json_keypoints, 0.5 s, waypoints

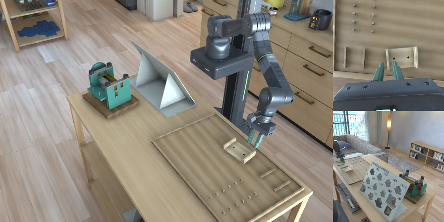R 401 677 99, 26 4 -97, 17 -98 0, 24. Base. Camera 1237 1327 1073, -41 -66 -63, -85 53 0
{"arm": {"points": [369.8, 672.5, 215.4, 396.8, 699.0, 99.4, 404.4, 655.9, 99.6]}, "base": [0.0, 0.0, 0.000]}

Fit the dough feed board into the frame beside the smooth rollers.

{"arm": {"points": [389.1, 677.2, 147.2, 415.7, 704.9, 31.4, 423.2, 661.8, 31.1]}, "base": [-0.1, 0.0, 0.000]}
